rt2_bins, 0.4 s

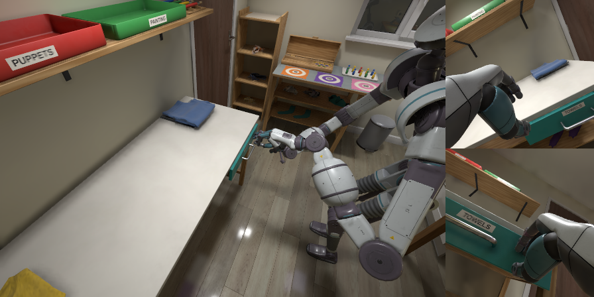R 702 -124 708, 96 10 -25, 25 -2 97, 26, tips 21 35 153, 30 81 155, 6 81 154. L 589 174 944, 49 -12 -86, -87 0 -50, 56, tips 21 -20 153, 30 -96 155, 6 -97 155. Base. Camera 496 994 1649, 27 -68 -68, -91 -41 4

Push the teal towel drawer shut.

0 131 128 128 128 128 128 194 128 128 128 128 128 128 127 128 128 128 128 128 128 128 128 134 128 128 128 128 128 128 128 128 128 128 128 128
